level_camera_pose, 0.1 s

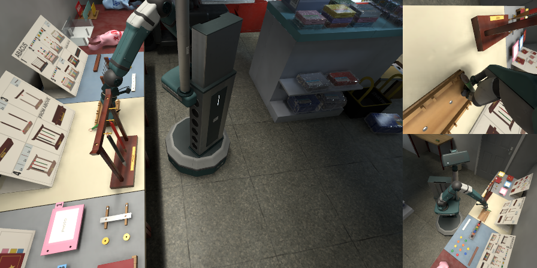R -449 746 636, -58 78 23, 14 37 -92, 0, tips 14 50 120, 24 44 121, 7 43 66. Base. Camera 1576, 3 80 60, 100 -4 0
R388687409442578523514537408000t500500500i500500500m500500500 B500500500

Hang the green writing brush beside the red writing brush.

Rt504506497i496493496
